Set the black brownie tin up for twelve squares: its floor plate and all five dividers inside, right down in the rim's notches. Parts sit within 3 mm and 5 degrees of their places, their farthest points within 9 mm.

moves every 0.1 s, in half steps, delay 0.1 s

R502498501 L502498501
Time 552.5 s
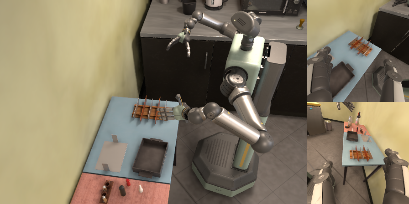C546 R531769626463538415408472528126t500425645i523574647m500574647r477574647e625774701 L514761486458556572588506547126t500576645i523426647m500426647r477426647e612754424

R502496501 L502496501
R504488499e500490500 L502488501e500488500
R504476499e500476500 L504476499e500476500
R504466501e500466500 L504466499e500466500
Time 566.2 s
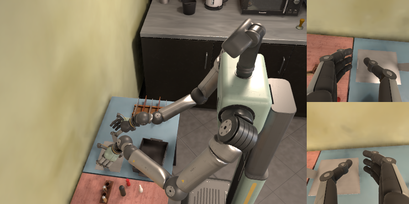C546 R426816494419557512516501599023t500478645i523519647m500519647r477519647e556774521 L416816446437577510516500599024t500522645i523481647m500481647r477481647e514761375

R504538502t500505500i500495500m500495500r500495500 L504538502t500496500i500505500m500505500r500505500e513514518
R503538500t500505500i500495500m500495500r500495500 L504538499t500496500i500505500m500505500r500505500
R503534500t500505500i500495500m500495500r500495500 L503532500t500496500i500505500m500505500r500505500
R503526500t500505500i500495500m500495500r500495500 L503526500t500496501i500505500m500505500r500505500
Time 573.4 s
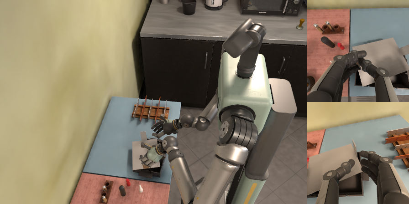C546 R489813488423562517525505597014t500483645i523514646m500515647r477515647e593778531 L475810441440579513525504597000t500508644i523510639m500493647r477499645e532759346

hold
R497500502500494500500t500499500i500502501m500501500r500501500
R494500505499488498500t500498500i500503501m500502500r500502500
R492500509498484497500
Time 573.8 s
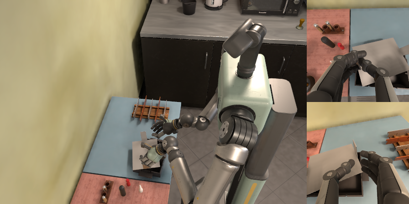C546 R488814488423562513521505598016t500483645i523515647m500516647r477516647e593777535 L475810440440579513525504597000t500508644i523510639m500493647r477499645e532759346

R488500511496480495500
R486500511498478494500i500501500 Lm500524486r500512494
R484500509497476492500
R482500509495476494500
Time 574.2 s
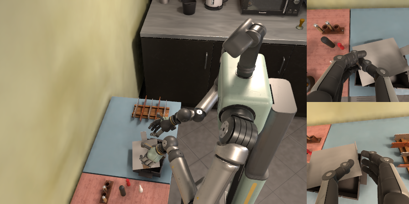C546 R484814489425566500505507600018t500481645i523517647m500517647r477517647e592771548 L475810441440579513525504597000t500508644i523510639m500493647r477498645e532759346

R476502508496478495500
R468502504498484497500
R464504502498488497500e472492513
R463504497
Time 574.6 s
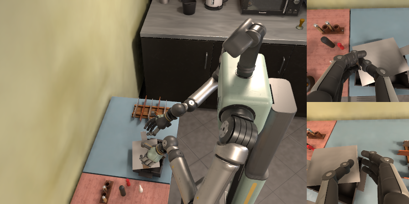C546 R476815491427568489493508599018t500481645i523517647m500517647r477517647e588767555 L475810441440579513525504597000t500508644i523510639m500493647r477498645e532759346

R466504498499496498500
R475500496
R486500498
hold
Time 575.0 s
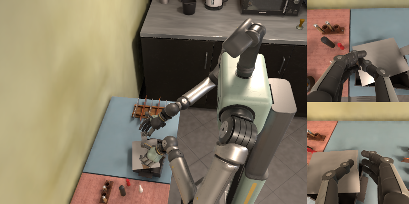C546 R471816490428568488492509599018t500481645i523517647m500517647r477517647e584768553 L474810441440579513525504597000t500508644i523510639m500493647r477498645e532759346

hold
R502498499
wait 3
Rt500504500i500496500m500496500r500496500
Rt500506500i500494500m500495500r500495500 Lm500525486r500511495
Ri500494500m500495500r500495500
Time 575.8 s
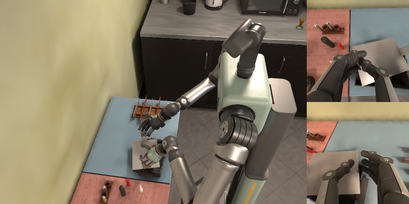C546 R471816490428568488492509599013t500484645i523514647m500515647r477514647e584769553 L475810441440579513525504597000t500508644i523510639m500493647r477498645e532759346

Rt500506500i500494500m500494500r500495500
Rt500506500i500494500m500495500r500495500
Rt500506500i500494500m500494500r500495500
Rt500501500i500495500m500494500r500495500
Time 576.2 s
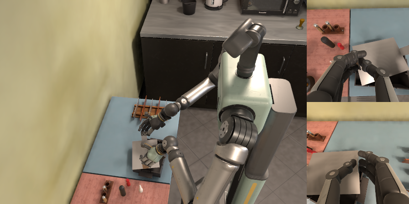C546 R471816490428568488491509599001t500489646i523507647m500508647r477509647e584769553 L475810441440579513525504597000t500508644i523510639m500493647r477498646e532759346

Rt500504498i500498499m500498499r500498499
Rt500516492i500493496m500493496r500493497
Rt500527484i500488493m500488493r500488494
Rt500531479i500486492m500484491r500485492
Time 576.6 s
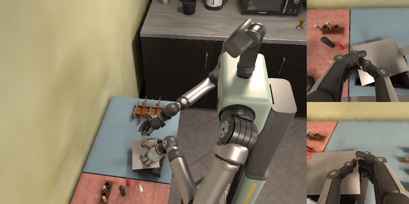C546 R471816490428568488491509599000t500492644i523500644m500507646r477507646e584769553 L475810441440579513525504597000t500508644i523510639m500493647r477498646e532759346

Rt500528481r500484492
Rt500528481m500482491r500483491
Rt500527482i500498500m500481491
hold
hold
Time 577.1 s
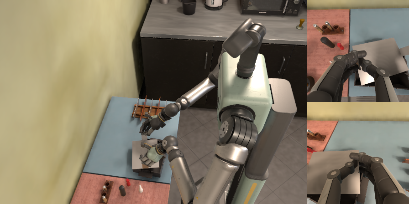C546 R471816490428568488491508599000t500493644i523490639m500508646r477507646e584769553 L474810441440579513525504597000t500508644i523510639m500493647r477498646e532759346

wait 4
R502492503 L503494498
R504488502500504500500 L503490498500502500500
R510484503500508500500 L506488498502506499500
R517484503500512500500 L506490498502510499500
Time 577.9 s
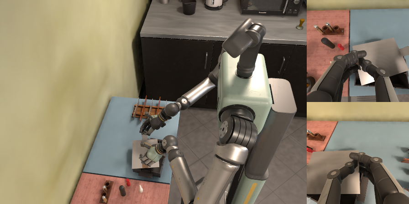C546 R472815490428569490493508599000t500493644i523490639m500508646r477507646e584769553 L474809441441579514527503596000t500508644i523510639m500493647r477498646e535761346

R527486500500516500500 L505492496502514499500
R535490497502520499500 L504496495503520498500m500526485
R539494496502522499500 L505502494503522498500
R541498495502522499500e476512478 L504506492504522499500e557520513
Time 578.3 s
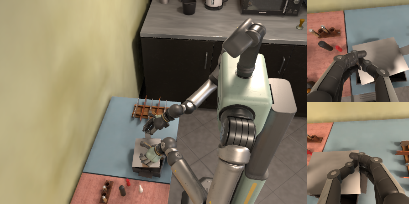C546 R479813490428569500506506600000t500493644i523490639m500508646r477507646e584770550 L475808441444580523540501592000t500508644i523510639m500493647r477498646e551768349

R538498494502524499500 L502506493504520499500e534512509
R532500493502522499500 L501508494503520498500
R528502494502518499500 L502506496502516499500
R522500496500514500500e503518453 L504504495502512499500
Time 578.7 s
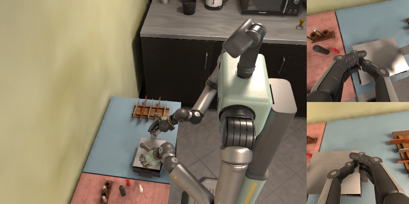C546 R486813488430570511520504598000t500493644i523490639m500508646r477507646e579774542 L474809440448579532552500585000t500508644i523510639m500493646r477498646e556770350

R514500499500510500500e515514464 L505504496
R510500503e515510476 L503502498502504499500
Rt500526483r500482491
hold
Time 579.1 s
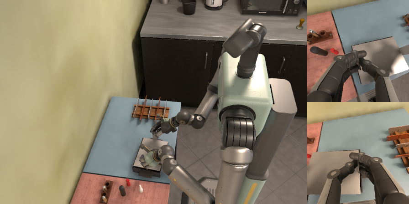C546 R488813487430570514523503597000t500493644i523490639m500508646r477507646e581776537 L475810440450579535556499583000t500509644i523510639m500493646r477498646e556769350

Lr500510495
hold
hold
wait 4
R498502504497502500500 L499504498499498498500
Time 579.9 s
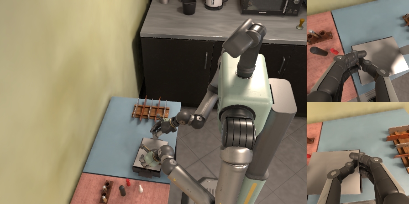C546 R488813487430570514523503597000t500493644i523490639m500508646r477507646e581776537 L475810440450579535556499583000t500509644i523510639m500493646r477498646e556770350

R495508504496502498500 L499510498498498497500
R496512505496500498500 L499512498499498496500
R499514506 L499514498
R500508507 L498510501
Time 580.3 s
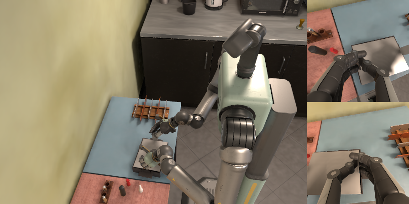C546 R487816488432572513523504597000t500493644i523490639m500508646r477507646e582776538 L474813440451581534555498584000t500509644i523510639m500493646r477498646e556770351

R499502508 L500504503
R500502507502502503500 L501506502502500503500
R504506502504502505500 L505514496506500505500
R506512498505502506500 L507522492506500505500
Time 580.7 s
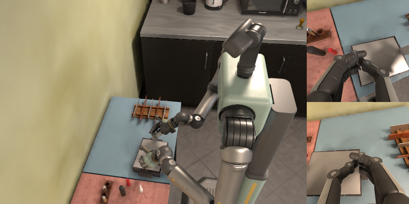C546 R487818488431570514523502597000t500493644i523490639m500508646r477507646e582776538 L474815441450579535555497584000t500509644i523510639m500493646r477498646e557769349

R506518498504502505500 L507528492505500504500
R503526500 L504530495
R502530503e504498505 L502532496
R502526503e503498508 L503528498
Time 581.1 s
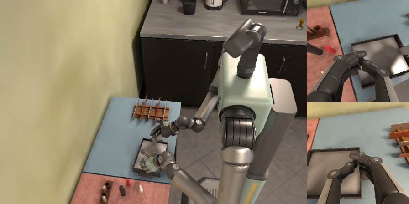C546 R487823487430569516523500597000t500493644i523490639m500508646r477507646e583776536 L474821440449578537555496584000t500509644i523510639m500493646r477498646e559769348

R501520504e502498506 L503522498
R501514504 L503516498m500527484r500509496
R502508503 L500508497
Rt500526484m500480490r500481490
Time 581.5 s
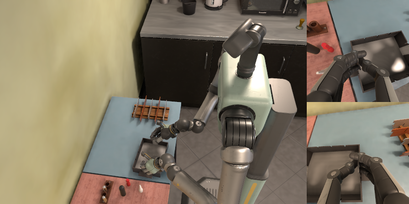C546 R487827487429569516523501597000t500493644i523490639m500508646r477507646e583776537 L474825440449578537555496584000t500509644i523510639m500493646r477498646e559769348

hold
hold
R501500504t500514493m500490496r500490496 L502502499t500486493m500514493r500505498
Rt500501500m500500501r500500501 L502504499t500500499m500501500r500501500
R501500504t500499500i500501500m500501500r500501500 Lt500501500i500499500m500499500r500499500
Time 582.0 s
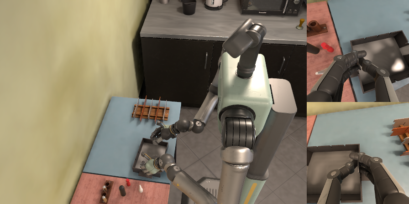C546 R487827487429569516523501597000t500491645i523490639m500509647r477508647e584776537 L474825440448577537555496584000t500511645i523510639m500493647r477498646e559769348

hold
Rt500500499i500502500m500501499r500501499 L502502499t500499500i500498501m500499500r500498500
Rt500500499m500501500 L502500499498500501500t500500499m500499500
Rt500496499i500506501m500505500r500505500 Lt500504499i500494501m500495500r500495500
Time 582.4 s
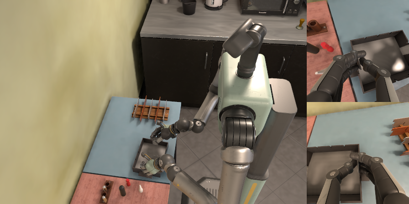C546 R487827488429569516524501597002t500490644i523492639m500510646r477509646e584776537 L474826440448577536555497584003t500512645i523509640m500491647r477496646e559769348

Rt500491499i500518505m500508500r500509500 Lt500509499i500482504m500492499r500488500
R503496500501500502500t500485500i500520506m500511501r500511501 L503496500t500514500i500477506m500490500r500485501
R502492499t500489500i500522505m500508500 L501492502t500511500i500478505m500491500r500487500
R502480499t500494501i500515503m500505500 L501478502t500505500i500485503r500492500
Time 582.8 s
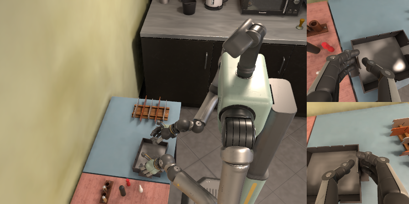C546 R487827488429568517524501597023t500479644i523511645m500519647r477519647e584776537 L474825440448578536555497584023t500523644i523488645m500482646r477483646e559769348

R501464502t500499501i500510502r500502500 L501462502t500500501e492494493
R500448507500496500500 L500446497i500496501e490492490
R497442517502490499500 L498434491501500502500e492492489
R493450530503482498500 L496436485t500499500e493492488
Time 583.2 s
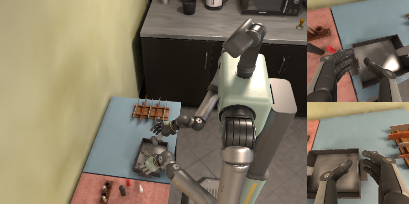C546 R487817489429569514520500598026t500477645i523520646m500521646r477521647e583775540 L474814439448577537555497584027t500523645i523480646m500479646r477479646e558767346

R488462541503476498500 L496444481502500503500i500499500e495490486
R489480546505472496500 L495458479501500504500e498490484
R490492547505470496500 L496470478501498504500e500488483
R492498546505470496500 L495476476502498503500
